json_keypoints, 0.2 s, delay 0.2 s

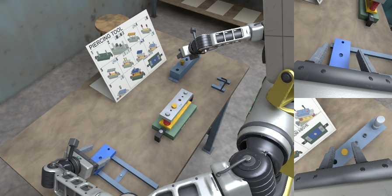R 509 -392 113, 55 -34 -76, -54 -84 0, 45. L 522 269 68, -4 -83 -56, -100 4 0, 77. Base. Camera 115 562 879, 37 -57 -73, -84 -54 0
{"right": {"points": [444.0, -350.9, 204.5, 526.9, -365.0, 113.0, 492.1, -419.6, 112.8]}, "left": {"points": [526.9, 368.0, 135.3, 474.0, 270.8, 68.2, 570.6, 266.5, 67.9]}, "base": [0.0, 0.0, 0.000]}

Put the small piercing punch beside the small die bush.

{"right": {"points": [444.9, -350.5, 197.3, 527.8, -364.4, 105.8, 493.3, -419.1, 105.6]}, "left": {"points": [526.9, 367.9, 135.3, 473.9, 270.7, 68.3, 570.5, 266.4, 68.0]}}
